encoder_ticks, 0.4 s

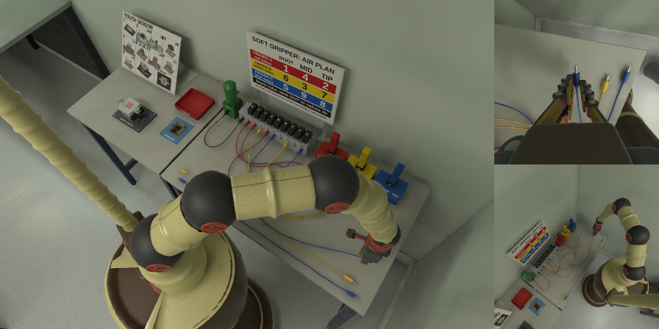R joints 27 43 38 75 4 22 30, 561 -267 914, 3 1 -100, -87 -49 -3, 12. Torso joints 467. Base. Camera 109 -364 2135, 24 47 -85, 81 -57 -9
2360,2538,2478,2906,2091,2302,2384,12,467,0,0,2048

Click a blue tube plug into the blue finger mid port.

2318,2574,2458,2825,2219,2378,1970,1,467,0,0,2048
